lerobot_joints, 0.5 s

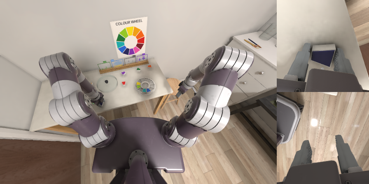R joints 26 13 36 103 0 28 -63, 363 -337 909, 0 0 -100, 60 -80 0, 46. L joints 26 22 41 109 -1 7 -135, 318 317 822, 0 1 -100, -94 33 0, 45. Torso joints 701. Base. Head 0 60. Camera 8 0 1560, 50 0 -87, 0 -100 0
{"right_j1.pos": 26.1, "right_j2.pos": 13.4, "right_j3.pos": 35.6, "right_j4.pos": 103.1, "right_j5.pos": 0.1, "right_j6.pos": 27.9, "right_j7.pos": -63.3, "right_grip.pos": 49, "left_j1.pos": 26.4, "left_j2.pos": 22.4, "left_j3.pos": 41.1, "left_j4.pos": 109.5, "left_j5.pos": -1.2, "left_j6.pos": 6.5, "left_j7.pos": -134.7, "left_grip.pos": 48, "t1.pos": 701.0, "forward.pos": 0.0, "left.pos": 0.0, "turn_left.pos": 0.0, "pan.pos": -0.1, "tilt.pos": 60.2}

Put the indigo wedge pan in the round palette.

{"right_j1.pos": 26.2, "right_j2.pos": 13.3, "right_j3.pos": 35.7, "right_j4.pos": 103.2, "right_j5.pos": 0.2, "right_j6.pos": 27.9, "right_j7.pos": -63.4, "right_grip.pos": 49, "left_j1.pos": 26.4, "left_j2.pos": 17.8, "left_j3.pos": 39.0, "left_j4.pos": 112.4, "left_j5.pos": -1.0, "left_j6.pos": 10.4, "left_j7.pos": -135.0, "left_grip.pos": 34, "t1.pos": 701.0, "forward.pos": -0.2, "left.pos": 0.1, "turn_left.pos": 0.0, "pan.pos": -0.1, "tilt.pos": 60.2}
